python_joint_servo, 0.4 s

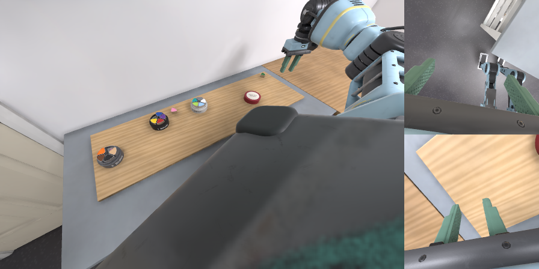R joints 143 90 -107 54 -94 95 -2, 325 -789 912, -1 0 -100, 56 83 -1, 35. L joints 6 114 39 132 115 -85 53, 355 319 999, 0 0 -100, 0 -100 0, 110. Torso joints 361. Base. Head -46 54. Camera 176 -51 1252, 41 -42 -81, -72 -70 0
right.servo_j([2.497, 1.575, -1.863, 0.949, -1.642, 1.661, -0.030])
right.gripper.move(0.035)
left.servo_j([0.112, 1.990, 0.680, 2.298, 2.009, -1.482, 0.930])
left.gripper.move(0.110)
torso.move(0.361)
base.move(0.000, 0.000, 0.000)
head.move(-0.800, 0.948)

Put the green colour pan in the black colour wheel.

right.servo_j([2.505, 1.586, -1.855, 0.963, -1.652, 1.669, -0.028])
left.servo_j([0.123, 1.978, 0.679, 2.308, 2.008, -1.490, 0.934])
base.move(0.076, -0.019, 0.000)
